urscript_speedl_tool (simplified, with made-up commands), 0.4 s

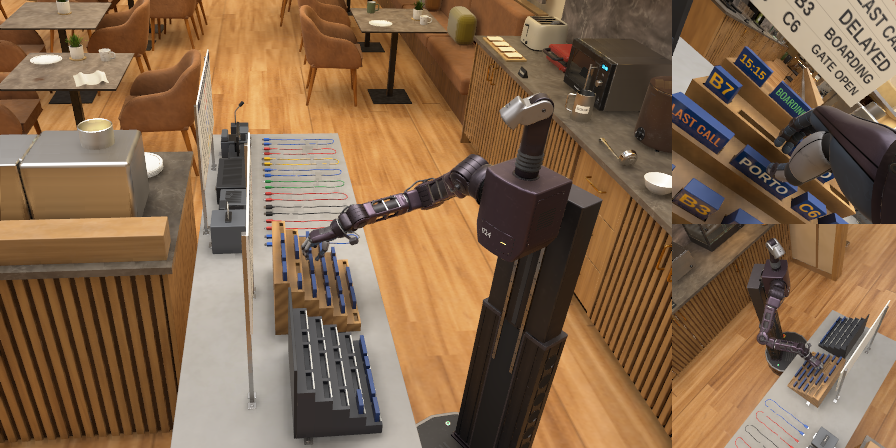R -30 1181 1636, -27 96 -4, -95 -28 -11, 20, tips 13 23 105, 20 56 105, 6 55 105, -8 34 55, -18 33 50. Base. Camera 1379, 2 54 84, 100 -4 0

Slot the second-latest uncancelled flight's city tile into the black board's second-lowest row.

speedl(in_tool([-0.015, -0.020, 0.060, 0.01, -0.01, 0.01]), a=5)
rq_move(191)
set_thumb([0.000, 0.000, 0.000])
set_index([0.000, 0.000, 0.000])
set_middle([0.000, 0.000, 0.000])
set_ring([0.000, 0.000, 0.000])
set_little([0.000, 0.000, 0.000])
set_base([0.000, 0.000, 0.000])
